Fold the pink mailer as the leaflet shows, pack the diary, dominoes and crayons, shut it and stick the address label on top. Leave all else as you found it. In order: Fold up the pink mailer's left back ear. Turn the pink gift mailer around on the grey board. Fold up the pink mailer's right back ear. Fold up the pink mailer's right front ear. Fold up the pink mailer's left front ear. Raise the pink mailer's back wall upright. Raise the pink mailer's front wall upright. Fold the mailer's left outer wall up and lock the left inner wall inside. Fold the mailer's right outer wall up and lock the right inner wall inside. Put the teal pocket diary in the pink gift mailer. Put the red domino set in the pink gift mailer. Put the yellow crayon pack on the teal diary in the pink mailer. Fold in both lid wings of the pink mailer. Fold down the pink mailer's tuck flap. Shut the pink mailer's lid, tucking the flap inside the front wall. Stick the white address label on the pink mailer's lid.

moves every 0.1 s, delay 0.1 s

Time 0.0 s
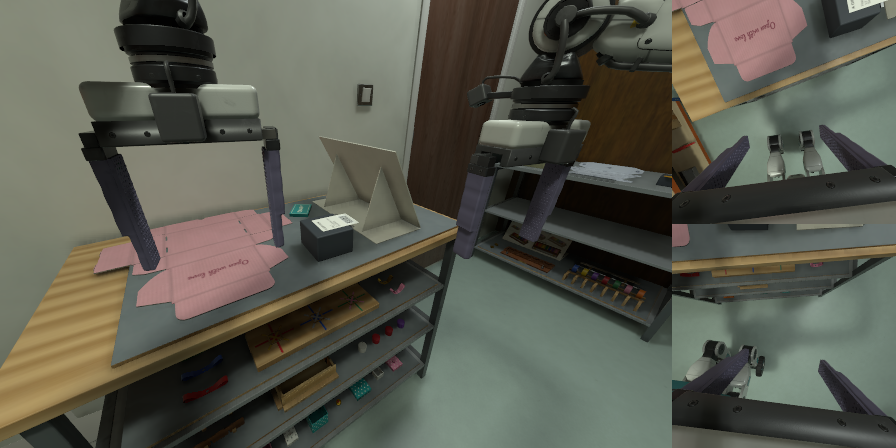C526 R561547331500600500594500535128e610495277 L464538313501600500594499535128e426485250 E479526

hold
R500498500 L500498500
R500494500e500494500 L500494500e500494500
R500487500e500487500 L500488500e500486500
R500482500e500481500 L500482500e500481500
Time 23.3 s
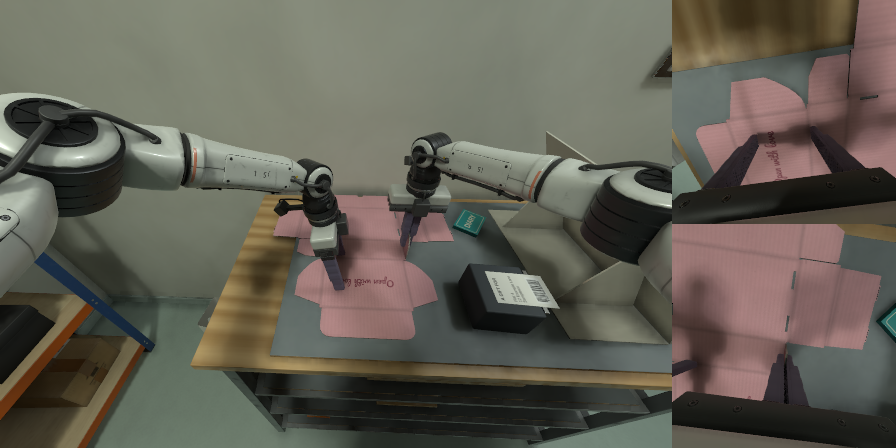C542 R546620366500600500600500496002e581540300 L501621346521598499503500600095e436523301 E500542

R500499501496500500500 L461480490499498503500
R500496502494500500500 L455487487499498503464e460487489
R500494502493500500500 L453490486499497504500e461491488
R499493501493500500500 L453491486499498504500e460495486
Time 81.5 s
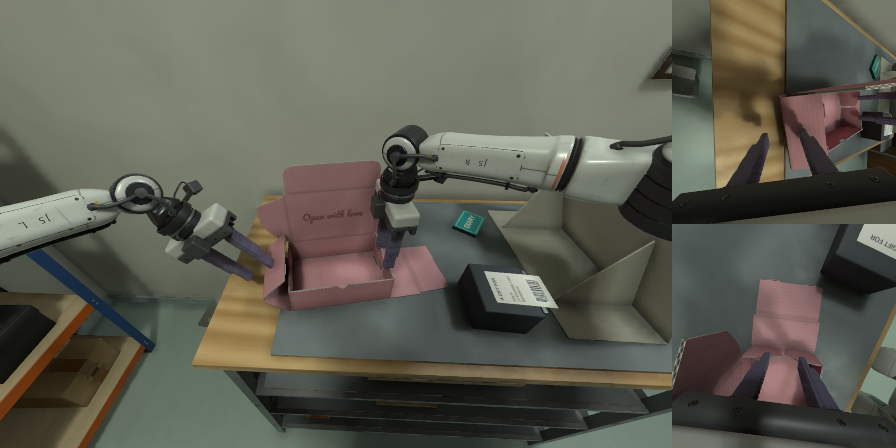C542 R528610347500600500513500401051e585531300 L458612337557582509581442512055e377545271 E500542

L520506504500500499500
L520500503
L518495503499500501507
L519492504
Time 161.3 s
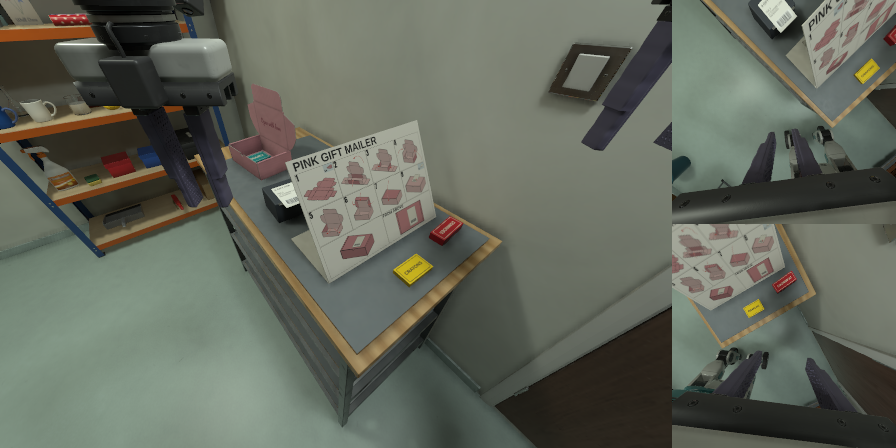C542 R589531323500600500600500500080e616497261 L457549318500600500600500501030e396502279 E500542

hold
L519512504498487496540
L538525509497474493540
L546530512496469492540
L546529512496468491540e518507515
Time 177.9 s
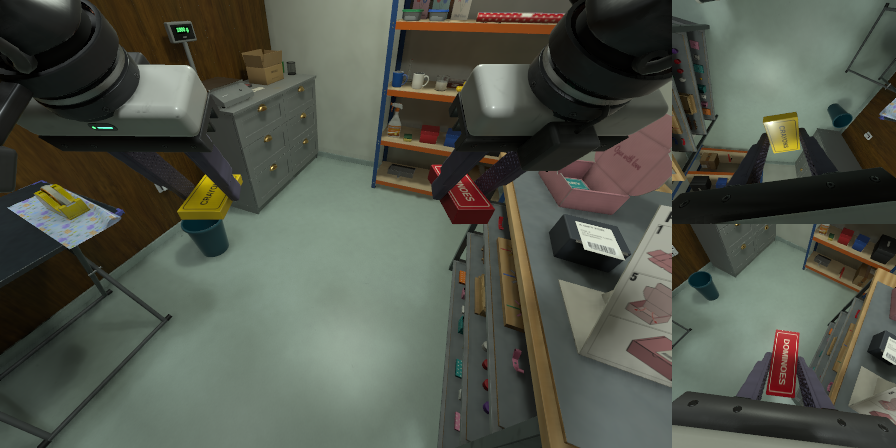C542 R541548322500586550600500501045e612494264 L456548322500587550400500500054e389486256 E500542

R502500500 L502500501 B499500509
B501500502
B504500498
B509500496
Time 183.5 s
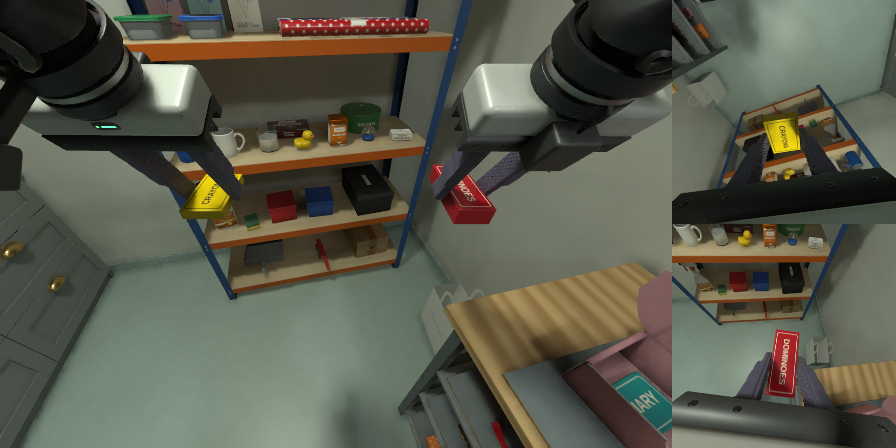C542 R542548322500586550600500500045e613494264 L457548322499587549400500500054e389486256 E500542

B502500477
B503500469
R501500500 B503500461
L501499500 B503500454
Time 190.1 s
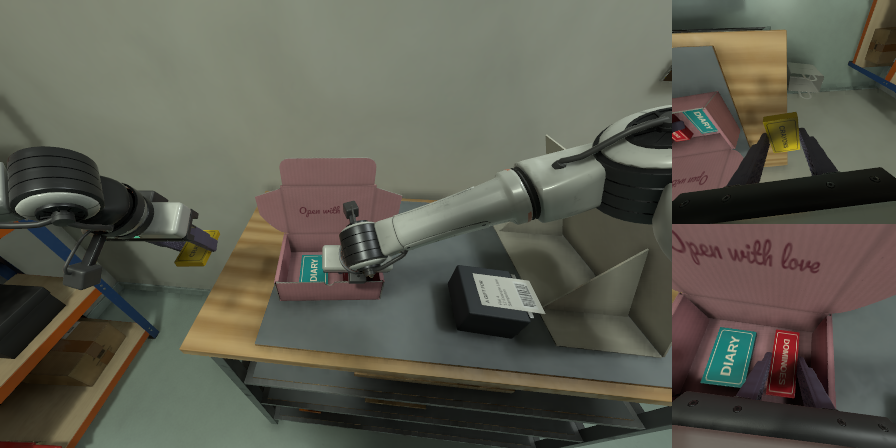C542 R509623346500586550600500501045e572526301 L428591337499587550400499499054e371519257 E500542

hold
hold
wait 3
R500479500e502484497 L522502503
R500458500e506470493 L543504507
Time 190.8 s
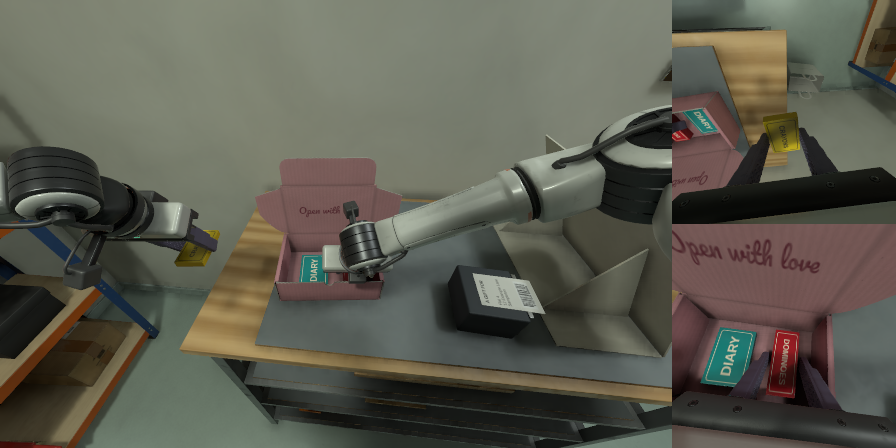C542 R509623346500586550600500501056e572526301 L428591337499587550400499499054e371519257 E500542

R501449500 L552504508
R502451498499502500479 L552504508e537488541
R507454489496514503500 L551504508e540490538
R517459481492527507500 L551504508e542493534
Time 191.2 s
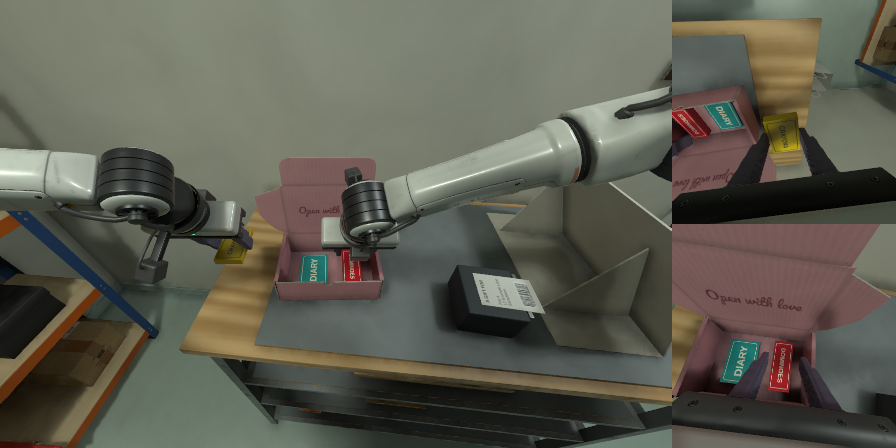C542 R509603346500586550600500500056e576513298 L448593340498587549400499498054e385513275 E500542

R526466484491532509500 L551504508e543497531
R533471492491533509500 L551504508e543499527
R539477501490534509500 L546503507e540501522
R544482507490534509500 L539503506e533501516
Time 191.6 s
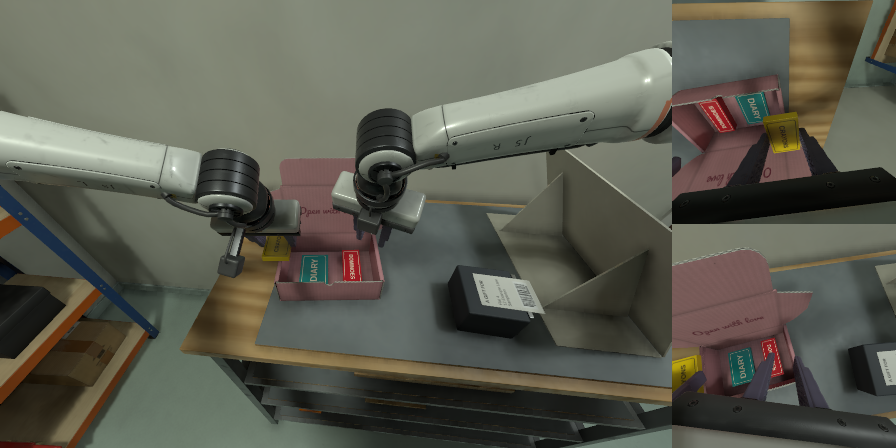C542 R519587340508592538590509457035e583506293 L471595344498587549400499498054e404511289 E500542

R545483511491533508500 L530502505
R545483511491533508500 L520502503
R544482511491533508500 L510501502
R543483511491532508500
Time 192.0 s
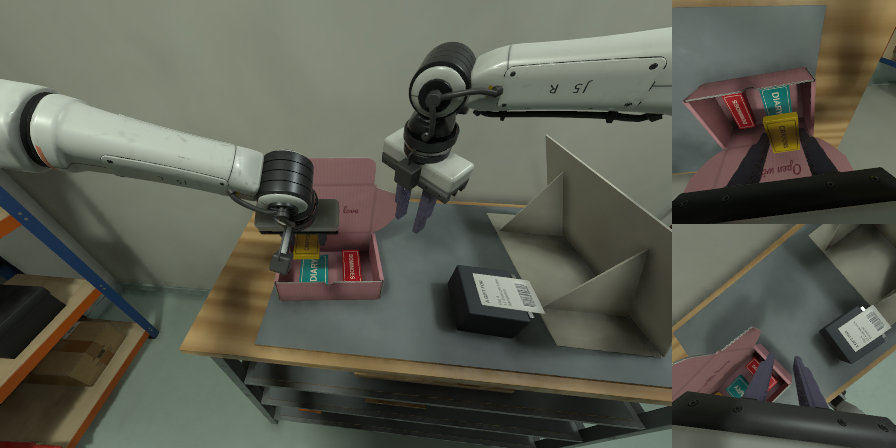C542 R539580344510598518556510418035e593506289 L484596346498587549400499498054e417512295 E500542

R539484510492529507500
R534487508494526506500
R525490506495520505500
R518493505497513503500
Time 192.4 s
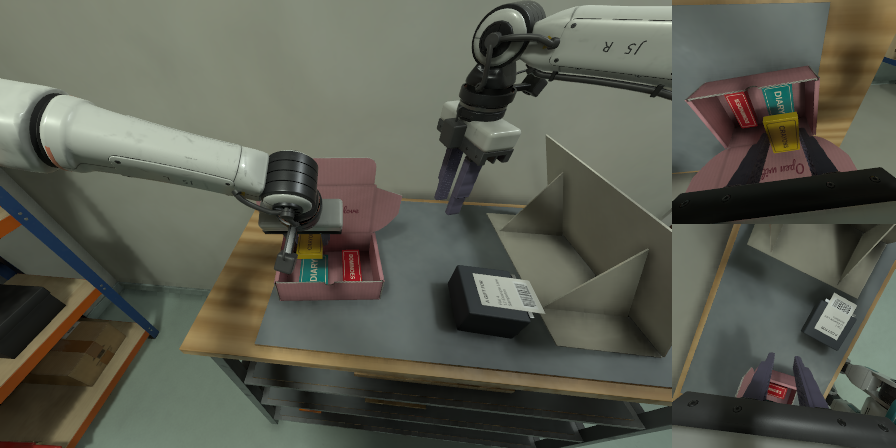C542 R555573348503600503514503401035e599508286 L485596346499587550400499499054e417512295 E500542

R509496503499506501500
hold
hold
hold
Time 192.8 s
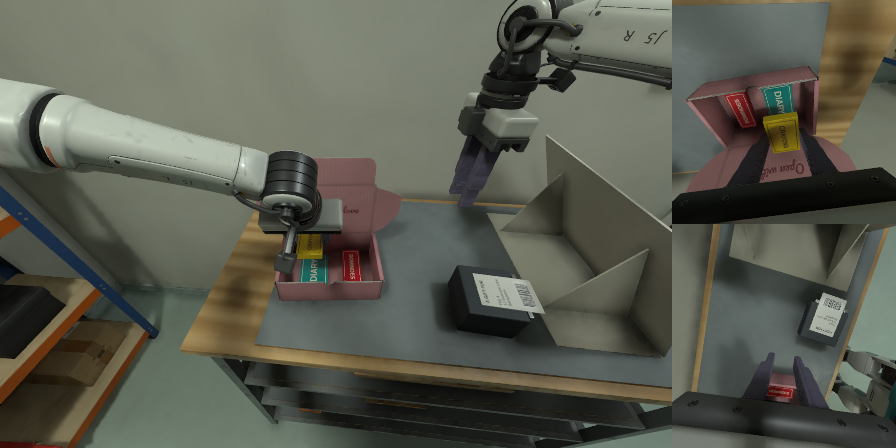C542 R560571350500600500501500400035e600508286 L485596346499587550400499499054e417512295 E500542

hold
L500513500
L500526500
L500532500
L500531500
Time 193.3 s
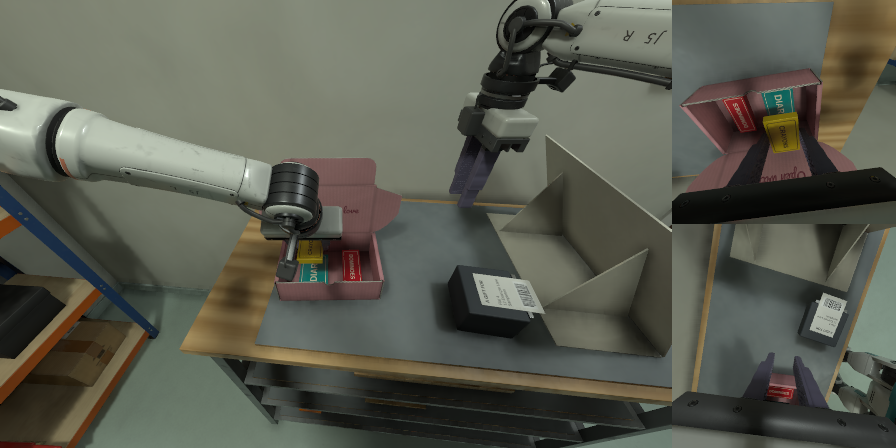C542 R560571350500600500502500400035e600508286 L485602346499587549400499499054e418515297 E500542

L500531500501500499500e506515505
L500530500
L500522500
L500513500
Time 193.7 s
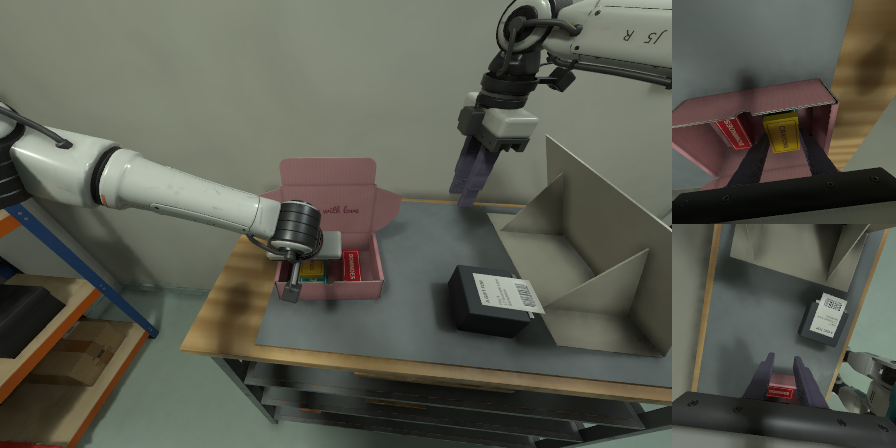C542 R560571350500600500502500400035e600508286 L485615346499586550400500498054e420522299 E500542

L500507500
L500504500
L500502500
hold
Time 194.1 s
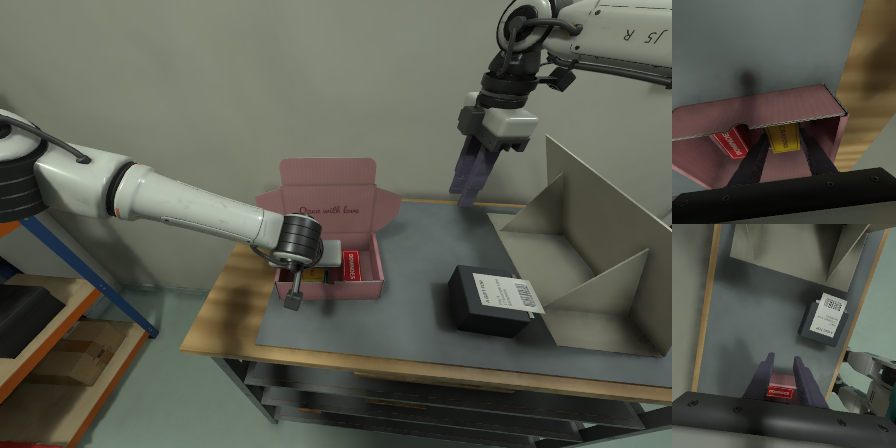C542 R560570350500600500502500400035e600508286 L485620346499586550400500499054e421525299 E500542

hold
L500500500500500500511
hold
hold
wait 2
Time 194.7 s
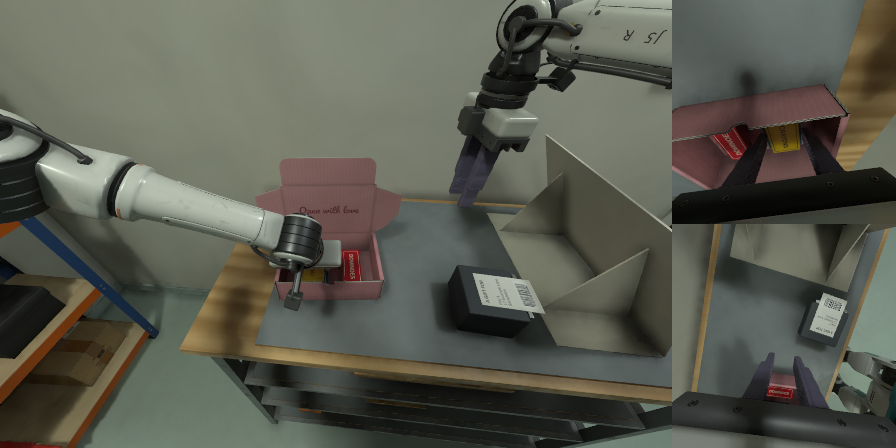C542 R560571350500600500502500400035e600508286 L485620346499587550400500499065e421525299 E500542

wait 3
R486495516499500500491 L500482500
R473491529 L500464500
R469492522 L499457500e494472492
R472496510e473496510 L498459498499502501461e493474491
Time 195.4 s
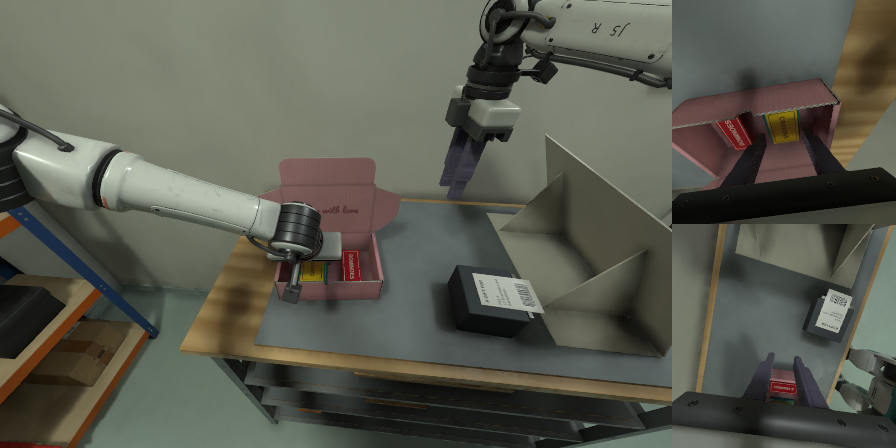C542 R555569356500600499502499400032e591508291 L485612346499586550400500499065e419521298 E500542

R469502507500500500500 L494459493496514504500
R462508511 L487462489492526507500
R459511513 L480464491490532508500
R464509513 L476466494490534509500
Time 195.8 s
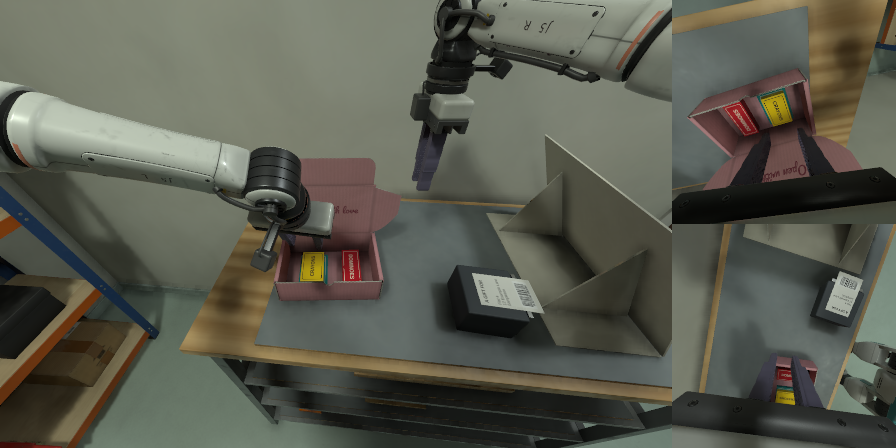C542 R540569360500600498502498400026e577509296 L482594344504589545402495519039e411510292 E500542

R474506511500500500500 L473468499490534509500
R482504508 L472470503490533509500
R490503504 L475474510491534509500
L479479516491534509500
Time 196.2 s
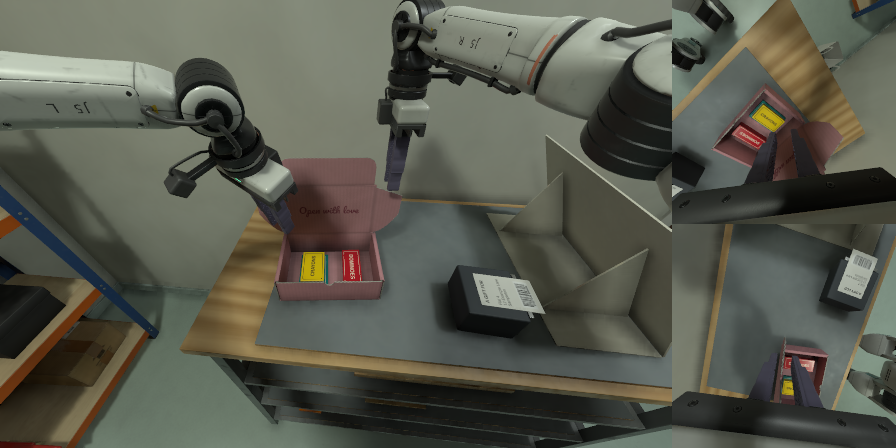C542 R528572365500600498502498400026e562513300 L471580343511596527424490564026e400508285 E500542

L485486524490534509500
R501500501 L490492532491533509500
L495496534492530508500
L497498532494526508500
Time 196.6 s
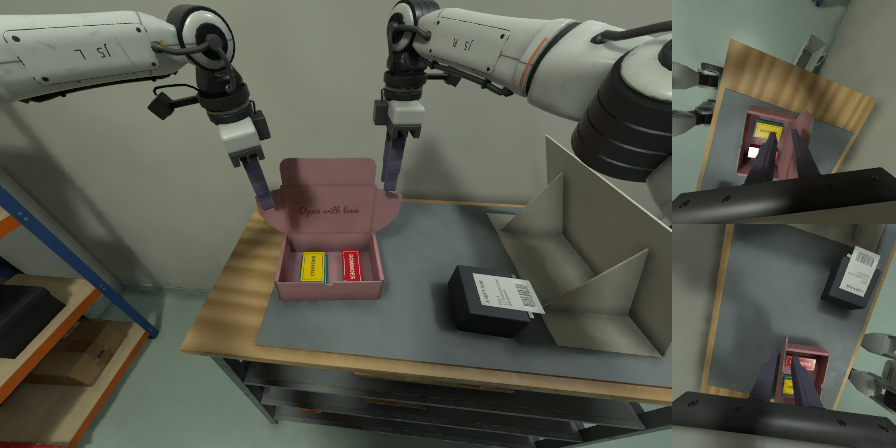C542 R527573365500600498502498400026e561513300 L463573352508599508466495594026e408510291 E500542

L498499525496520506500
L498500518497514504500
L499500510499507503500
hold
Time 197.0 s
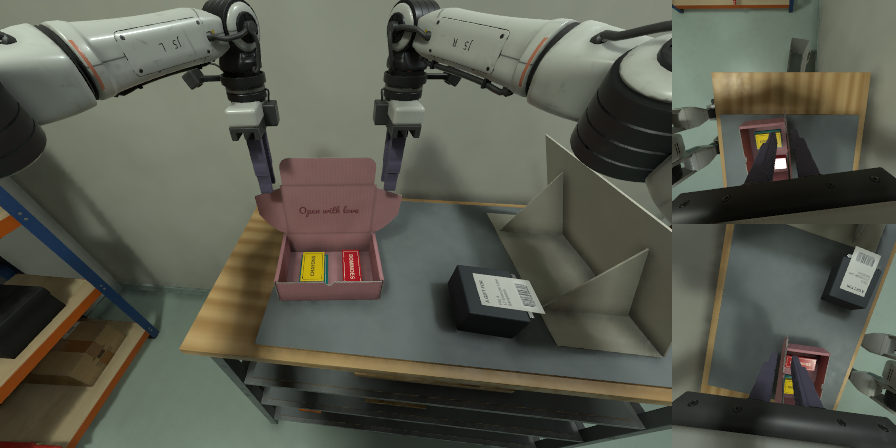C542 R527573365500600498502498400026e561514300 L462572363501600498496502600026e427514298 E500542

hold
L499500501501500500500
hold
hold
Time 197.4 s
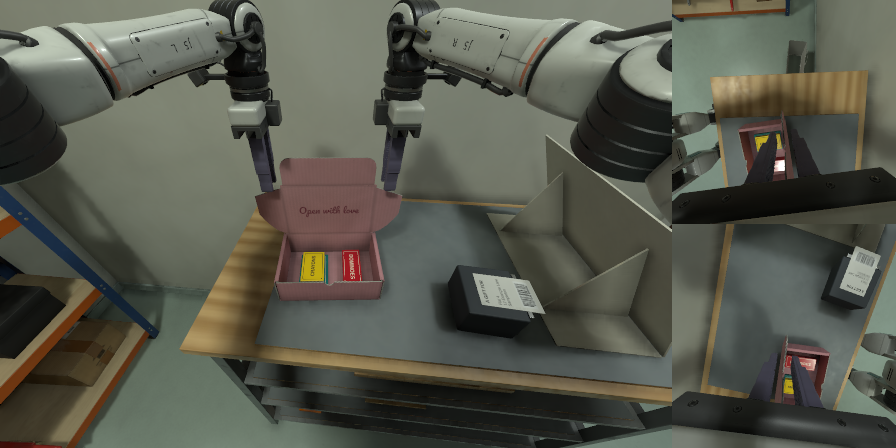C542 R527573365500600498502498400026e561514300 L462572364500600498498502600026e429514299 E500542

hold
R500517500 L500516500
R500532500500500500474 L500532500500500500474
R501529500 L500530500
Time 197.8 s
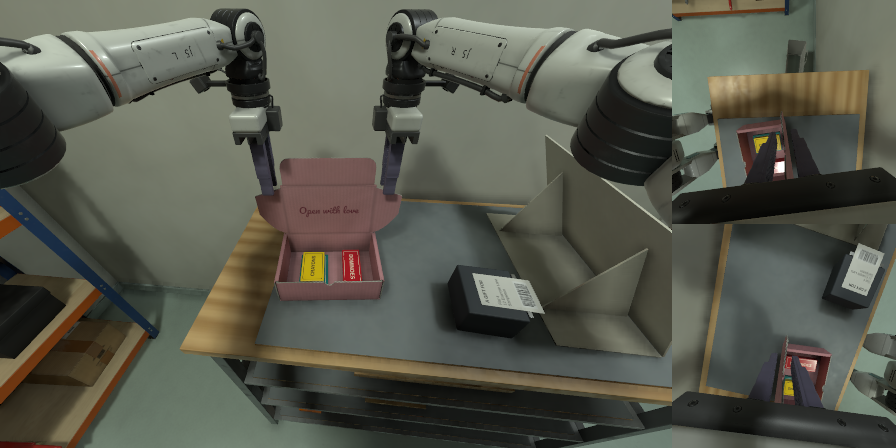C542 R527577365500600498502498400026e562515300 L462577364500600499498501600026e428515299 E500542

R500516500500501500500 L500517500500499500500
R500506498500506500500 L500506498500494500500
R500502497500512500500 L500501497500487500500
R499500495500523500500 L501500496500477500500
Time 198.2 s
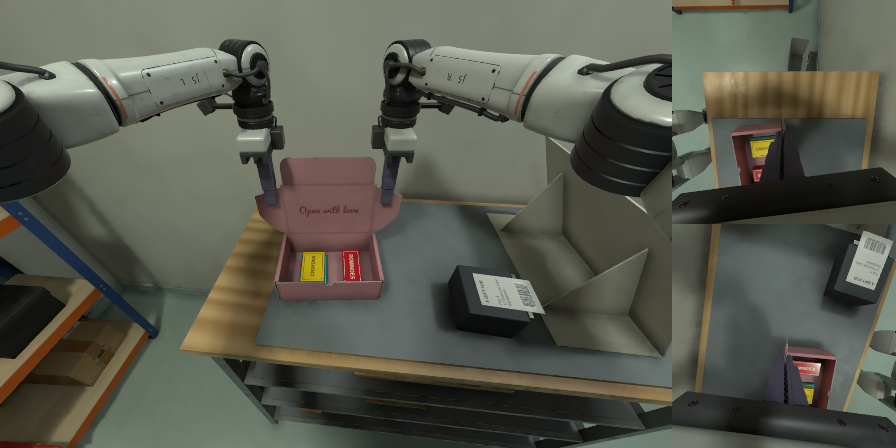C542 R527584365500600498496498400002e564518301 L462584364500600498492502600002e426519300 E500542

R498500493500533500500 L502500493501467500500e492492497
R496500491501540500500 L503501491502460500500e490489496
R495500490502545500500e510487495 L505501490502455500500
R493501491502547500500 L507501491502453500500
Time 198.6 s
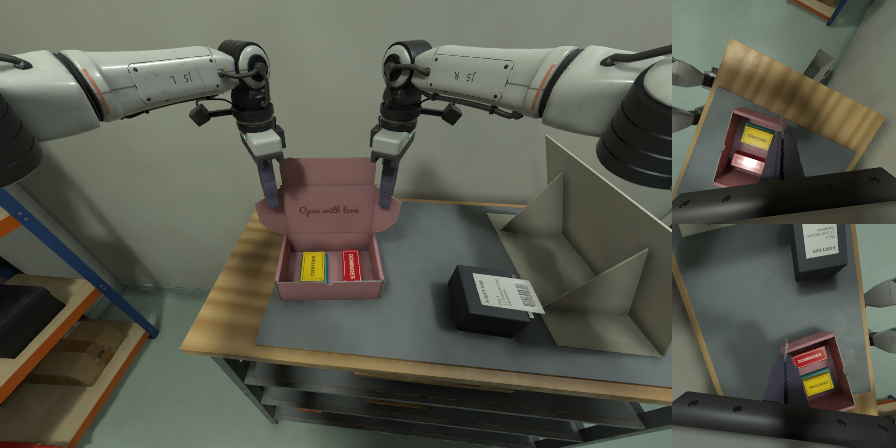C542 R526584361500600500447500415002e568515300 L463584360500600500444500583002e423516298 E500542

R492501492502547501500 L508501492503454499500
R491501492504545502500 L509502492504455498500
R491502491505542502500 L509502492506458498500
R492502492506537503500 L509502493507463497500
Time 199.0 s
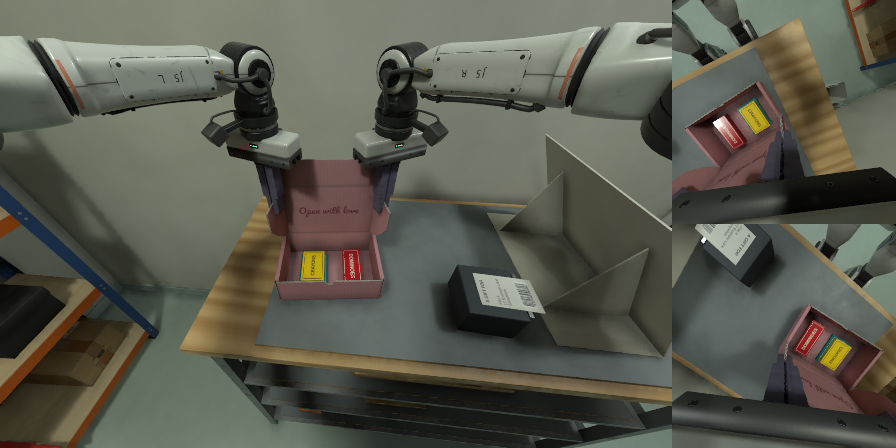C542 R523584357500600505406502467002e571510298 L467584356500600505404499529002e419512296 E500542

R493502493507531503500 L507503494508469497500
R496504491511521503500e511480489 L505505492512479497500
R498507488516512502500 L502507488517488498500
R500510484522505501500 L500511484522496500500
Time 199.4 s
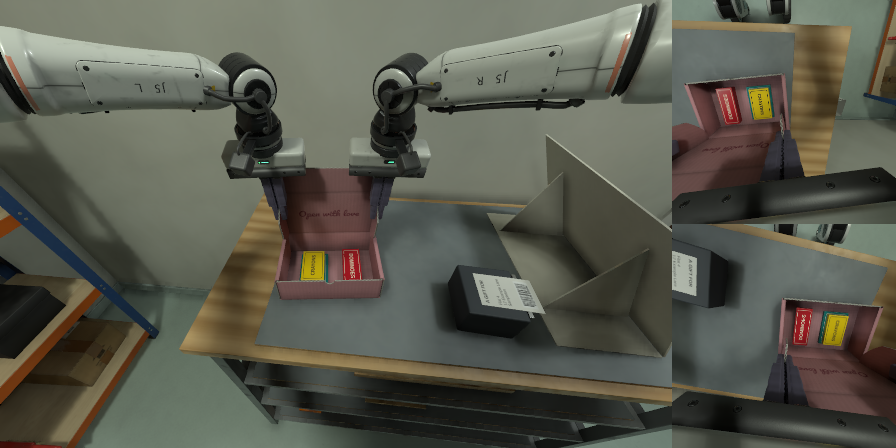C542 R521586353500598521400498505002e576503294 L469585353500598520400502491002e414508292 E500542

R502513481525500499500e515484486 L499514482525500501500
R503516481525498498500e513500495 L498516481525502502500
R503517483523497498500e509515505 L498518483524503503500
R502517487522497497500e503523512 L498518487523503503500e501515509
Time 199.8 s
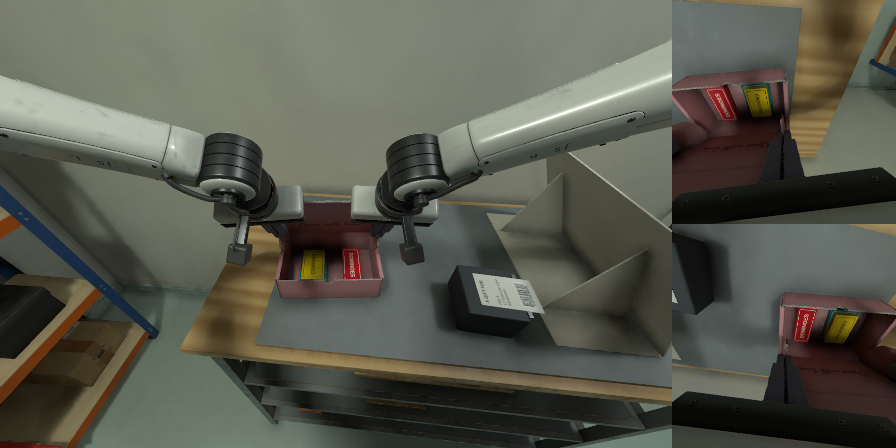C542 R521591346499583555400497503002e583496288 L470591345499583555400503493002e407501286 E500542

R501515490519498497500 L498516490519503503500e502526514
R500508495511499499500 L499509494511501501500
L500503498504500500500
R500500501 L500501500
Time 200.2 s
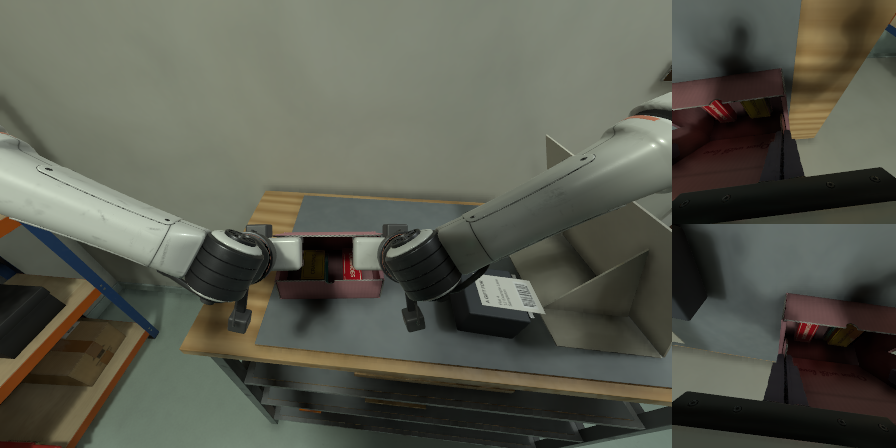C542 R521596342499568573400499499002e582504293 L469596341499568573400502497002e408508290 E500542

hold
R500500500500500500500
R500502499503500499500 L499503499503501501500
R500504498505499499514 L499505498505501502500
R500503499504499499500 L500504498504501501500
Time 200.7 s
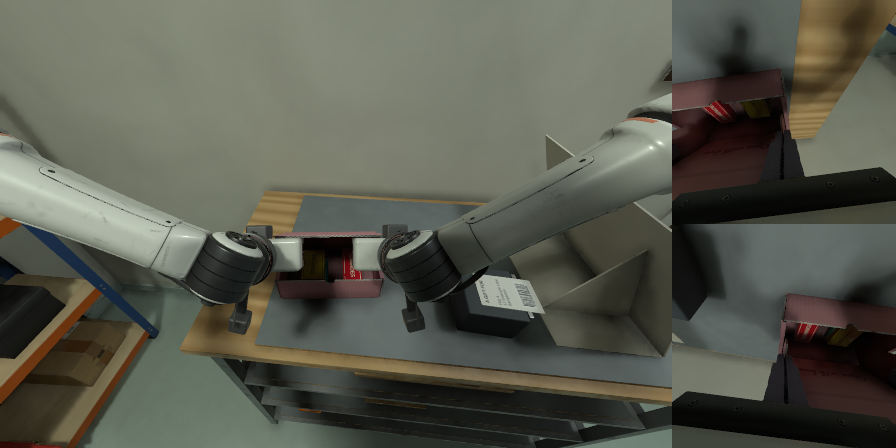C542 R521597342499567574400499499002e581505293 L469597341499567574400501498002e408509291 E500542

hold
hold
hold
hold
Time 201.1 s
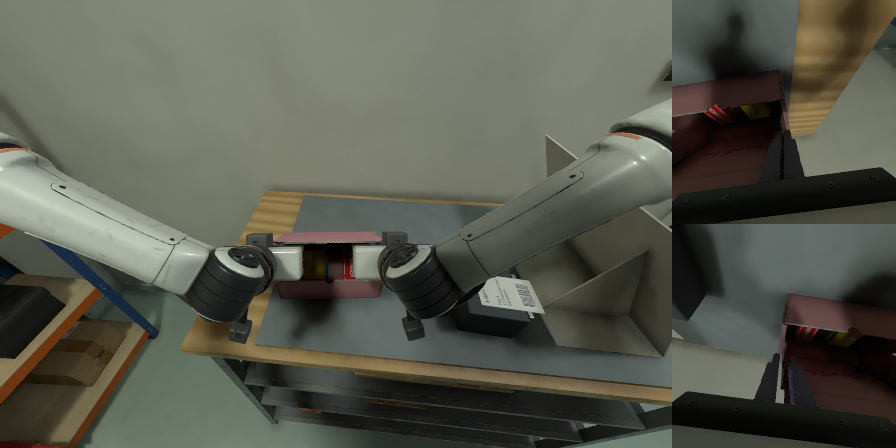C542 R521597342498564577400500498016e580506294 L469597341498564577400500498002e409511292 E500542

R500500497
R500496487
R500493478
R501492478e497492497
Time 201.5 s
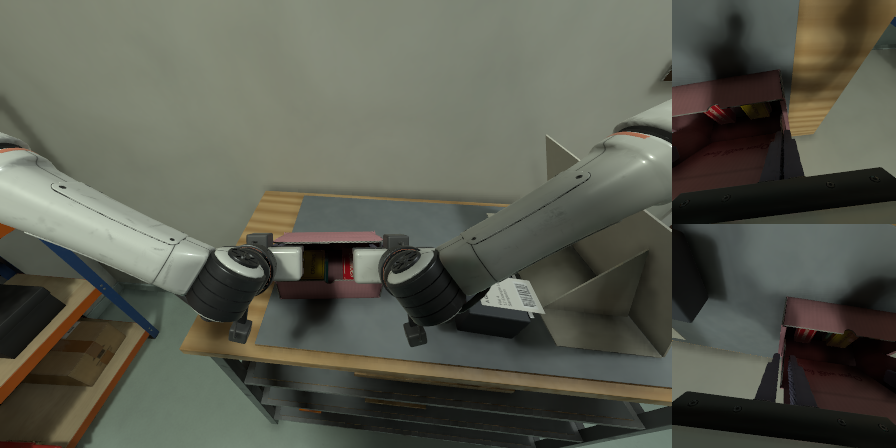C542 R521596338498564577400500498016e580506294 L469597341498564577400500498002e409511292 E500542

R502493484
R504496491
R509498496
R521501502
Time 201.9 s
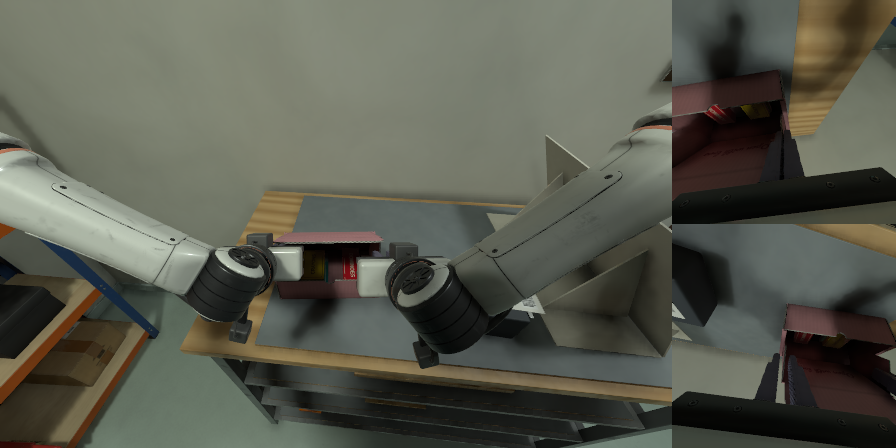C542 R523594332498564577400500498016e581503293 L469597341498564577400500498002e409511292 E500542

R531500505498501501520
R525486505488505508500e555498470
R511468504479508516500e562502461
R496458502475509520500e545500466
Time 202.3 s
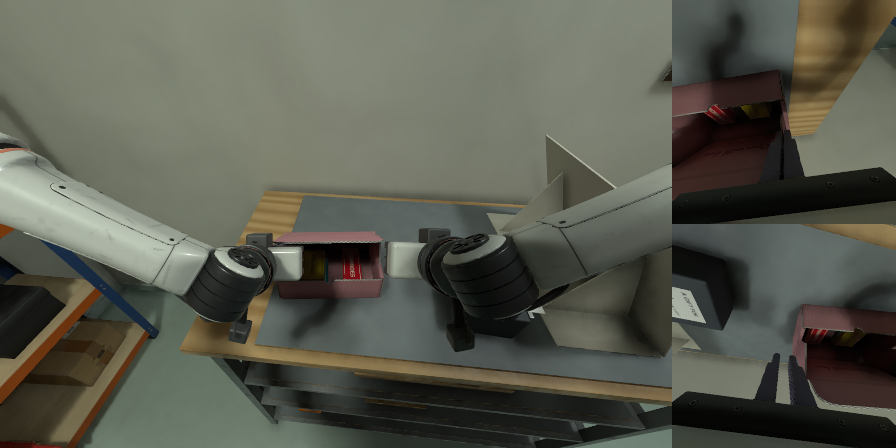C542 R533590334497573569400492503016e596503285 L469597341498564577400500498002e409511292 E500542

R485457500475509520500e520496480
R471460496478508518500e498492496
R460466492482507515500e484490508
R454479485483506513500e478492514
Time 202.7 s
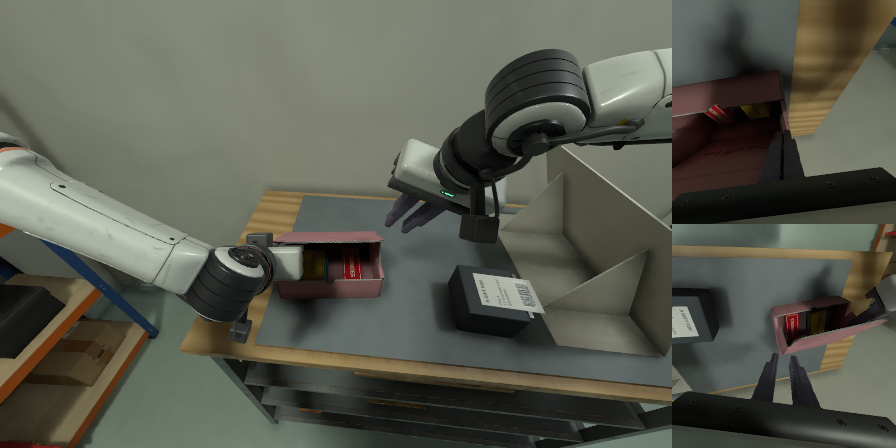C542 R524571333481589542408469523032e607502276 L469597341498564577400499498002e409511292 E500542

R453493476483506513500
R456503475484505512500
R460509478486505511500
R468511486490504509500
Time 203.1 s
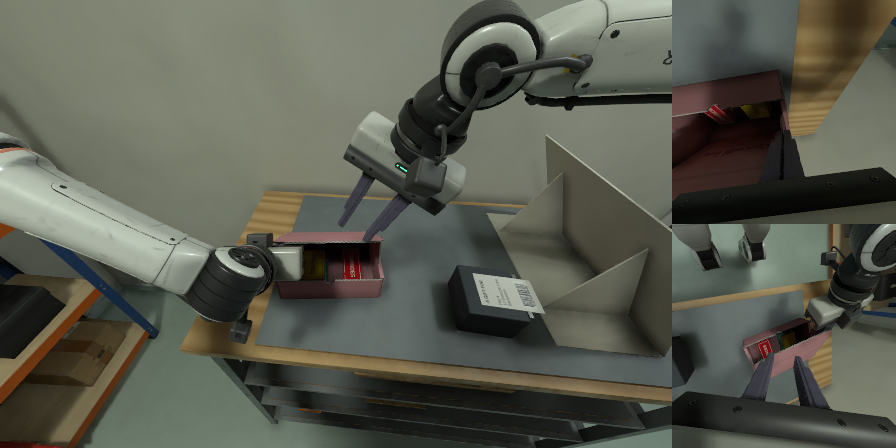C542 R505569324467592522416461539036e598500283 L469597341498564577400499498002e409511292 E500542

R477510494493502506500
R487506498496501503500
R495503499
hold
